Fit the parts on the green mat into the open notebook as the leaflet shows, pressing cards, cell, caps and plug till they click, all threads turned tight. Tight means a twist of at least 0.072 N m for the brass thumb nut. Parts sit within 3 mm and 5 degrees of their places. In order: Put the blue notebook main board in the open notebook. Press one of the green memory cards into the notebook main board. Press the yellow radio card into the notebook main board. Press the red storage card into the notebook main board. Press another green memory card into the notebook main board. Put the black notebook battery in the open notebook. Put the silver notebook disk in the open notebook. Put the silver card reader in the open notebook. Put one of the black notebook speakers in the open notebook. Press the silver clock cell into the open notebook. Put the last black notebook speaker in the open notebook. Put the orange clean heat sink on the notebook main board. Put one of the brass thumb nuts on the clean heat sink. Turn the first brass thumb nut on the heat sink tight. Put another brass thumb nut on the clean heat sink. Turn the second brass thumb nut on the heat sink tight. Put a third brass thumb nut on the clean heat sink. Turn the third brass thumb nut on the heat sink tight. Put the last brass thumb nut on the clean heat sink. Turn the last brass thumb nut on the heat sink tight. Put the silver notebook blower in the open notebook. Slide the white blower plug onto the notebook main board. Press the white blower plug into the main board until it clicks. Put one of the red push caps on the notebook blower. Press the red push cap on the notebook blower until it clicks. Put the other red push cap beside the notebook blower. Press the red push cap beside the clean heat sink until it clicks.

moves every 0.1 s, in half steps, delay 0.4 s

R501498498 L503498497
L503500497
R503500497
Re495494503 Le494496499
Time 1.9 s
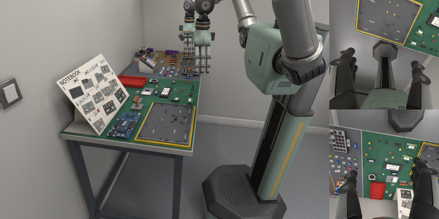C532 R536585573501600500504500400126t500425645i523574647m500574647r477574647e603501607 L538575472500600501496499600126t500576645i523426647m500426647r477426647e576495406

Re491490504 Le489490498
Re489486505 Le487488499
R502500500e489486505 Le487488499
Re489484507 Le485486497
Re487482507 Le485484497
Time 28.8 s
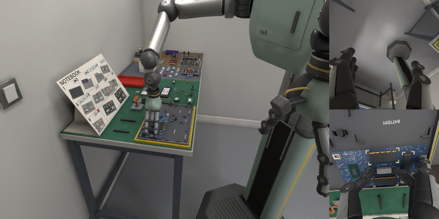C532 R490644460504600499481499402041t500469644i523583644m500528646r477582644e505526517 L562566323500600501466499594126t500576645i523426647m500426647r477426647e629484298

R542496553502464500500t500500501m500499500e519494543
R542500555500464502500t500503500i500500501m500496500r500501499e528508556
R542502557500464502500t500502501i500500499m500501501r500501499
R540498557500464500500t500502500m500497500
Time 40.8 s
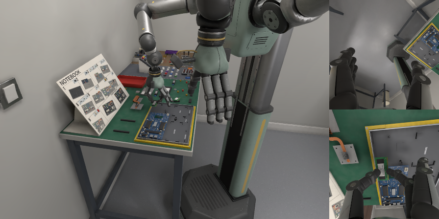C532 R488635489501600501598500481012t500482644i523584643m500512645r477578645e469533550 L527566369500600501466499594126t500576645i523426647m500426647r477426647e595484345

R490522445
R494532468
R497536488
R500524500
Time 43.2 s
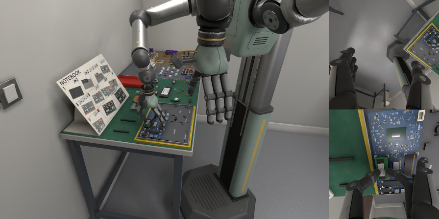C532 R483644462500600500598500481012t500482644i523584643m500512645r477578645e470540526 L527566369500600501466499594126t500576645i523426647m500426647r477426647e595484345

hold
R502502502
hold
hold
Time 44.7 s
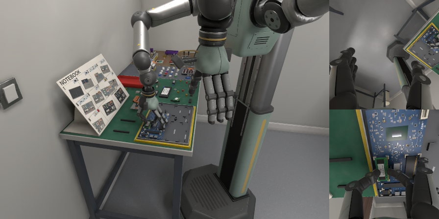C532 R483646461499600500598501481013t500482643i523584643m500513644r477578645e471541526 L528566369500600501466499594126t500576645i523426647m500426647r477426647e594484345

hold
hold
hold
hold
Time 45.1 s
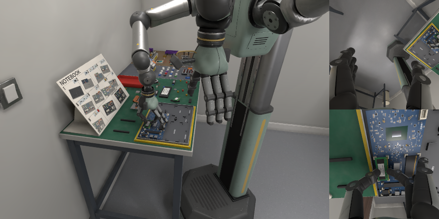C532 R483646461500600500598500481012t500482644i523584643m500512645r477578645e471541526 L527566369500600501466499594126t500576645i523426647m500426647r477426647e595484345

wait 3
Rt500505499i500503498m500492497r500502499
Rt500501500i500511492m500499499r500512494
Rt500497501i500517487m500506501r500518489
Rt500495501i500516489m500509501r500516490
Rt500494501r500512492
Rt500494502i500506495r500510492
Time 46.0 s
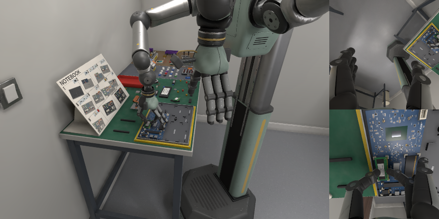C532 R483646461500600500598500481012t500482644i523585643m500512645r477581644e471541526 L527566369500600501466499594126t500576645i523426647m500426647r477426647e595484345

Rt500494502i500505495m500505502
Rt500494502m500505502
R502488502t500496501m500505502
R502466502t500499500m500506502r500503497e494476502
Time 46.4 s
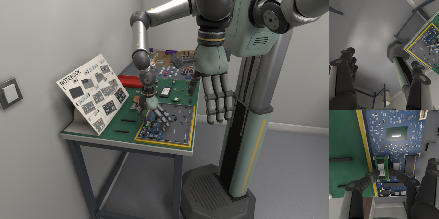C532 R483646461500600500598500481020t500480644i523599632m500518645r477599632e471541526 L527566369500600501466499594126t500576645i523426647m500426647r477426647e595484345

R500442506t500499499m500506500e490460505
R497426512t500498499e485438511
R492436534m500502499r500503497e486438527
R479460565t500499500e490456559
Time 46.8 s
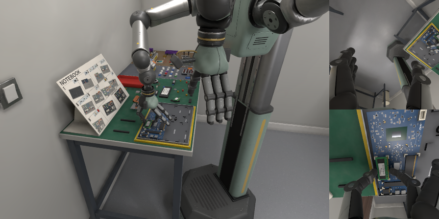C532 R483643461500600500598500481030t500475646i523602629m500522647r477600631e470539526 L527566369500600501466499594126t500576645i523426647m500426647r477426647e595484345

R472484588
R467494598500502500500
R467498600
R467498598502502500500
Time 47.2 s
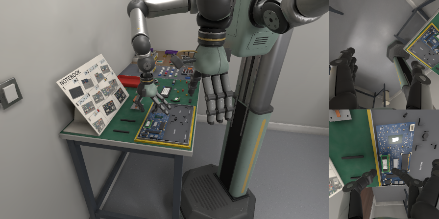C532 R480630469500600500598500481034t500473645i523602629m500525647r477600631e467527534 L528566368500600501466499594126t500576645i523426647m500426647r477426647e595484345

R467498596
R467500596e522482582
R467500598500502498500e528486582
R467498598e535498581
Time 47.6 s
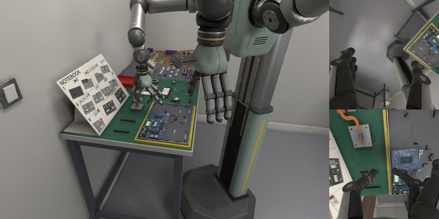C532 R473629490500600500598500480034t500473645i523602629m500525646r477600631e469524555 L527566369500600501466499594126t500576645i523426647m500426647r477426647e595484345

R469500598502502500500
R467500598
R467498596
R467498596500502500500
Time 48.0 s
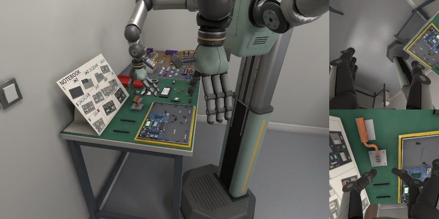C532 R465629511501600501598499479034t500473645i523602629m500525646r477600631e476522575 L527566369500600501466499594126t500576645i523426647m500426647r477426647e595484344

R469498596
R469498596502502500500
R467500598502502500500
R467500596
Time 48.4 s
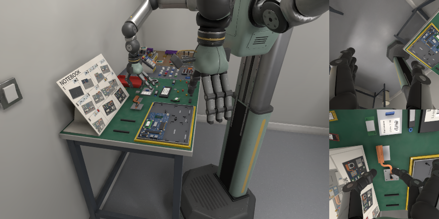C532 R457629533501600501598500478034t500473645i523602629m500525646r477600631e485521590 L527566369500600501466499594126t500576645i523426647m500426647r477426647e595484344

R465498594502502500500e524492524
R460498589e511492511
R447500571
R435506542
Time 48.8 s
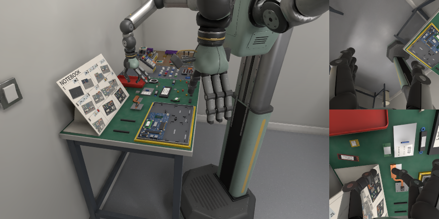C532 R449629554501600502597499477034t500473645i523602629m500525646r477600631e493521599 L527566369500600501466499594126t500576645i523426647m500426647r477426647e595484345

R441518518
R463532507
R486542503
R500546502
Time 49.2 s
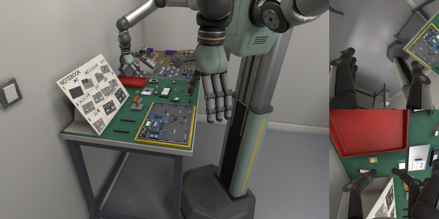C532 R438630569501600502597499476034t500473645i523602629m500525646r477600631e492520598 L527565369500600501466499594126t500576645i523426647m500426647r477426647e595484345

R504546500500502502500
R504546500
R502532500
hold
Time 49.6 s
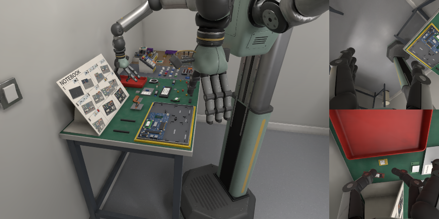C532 R432639570501600503597499476034t500473645i523602629m500525646r477600631e488524593 L527566369500600501466499594126t500576645i523426647m500426647r477426647e595484344

R500500498
R502498500
hold
hold
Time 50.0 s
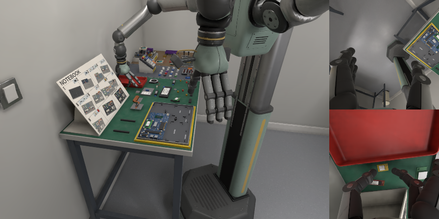C532 R432647570501600502597500476034t500473645i523602629m500525646r477600631e486528591 L527566369500600501466499594126t500576645i523426647m500426647r477426647e595484345

hold
R504498498
hold
hold
hold
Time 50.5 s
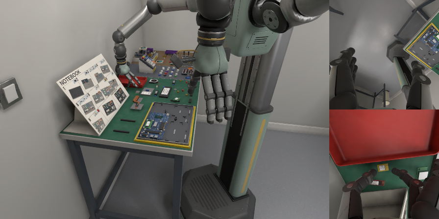C532 R432647570501600502597500476034t500473645i523602629m500525646r477600631e486528591 L527566369500600501466499594126t500576645i523426647m500426647r477426647e595484344

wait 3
R500508498
R500520498500498500500
R500518498
R500512500
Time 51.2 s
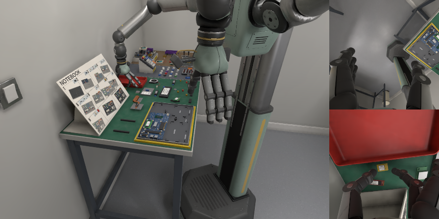C532 R432647570501600502597500476034t500473645i523602629m500525646r477600631e486528591 L527566369500600501466499594126t500576645i523426647m500426647r477426647e595484345

hold
hold
Rt500502500m500498500r500502498
Rt500505500m500495500
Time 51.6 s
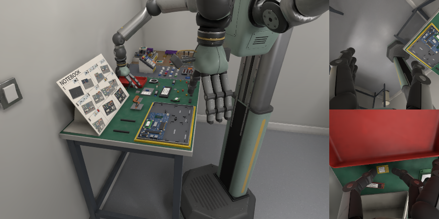C532 R432650570501600502597500476034t500473645i523602629m500525646r477600631e485530589 L527566369500600501466499594126t500576645i523426647m500426647r477426647e595484345

Rt500505500
Rt500505500m500495500r500503497
Rt500505500m500495500
Rt500505500m500495500
Rt500505500m500495500
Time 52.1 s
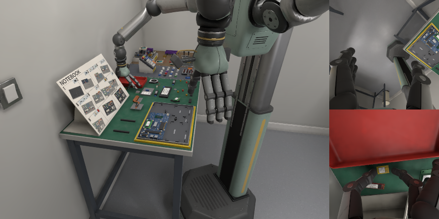C532 R432651570501600502597500476029t500476645i523602629m500523647r477599632e485530589 L527566369500600501466499594126t500576645i523426647m500426647r477426647e595484344

Rt500505500m500495500
Rt500505500m500495500
Rt500506500m500494500
Rt500506500m500497500
